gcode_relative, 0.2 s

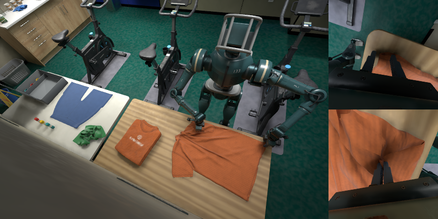R 395 -83 823, -1 0 -100, -96 -28 1, 5. L 322 436 819, 0 1 -100, 99 12 0, 38. Base. Camera 953 26 2079, -43 -32 -85, -41 90 -13

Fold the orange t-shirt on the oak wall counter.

T1 G91 G1 X-2.5 Y-0.9 Z5.6 A0.0 B0.0 C0.0 S2.0
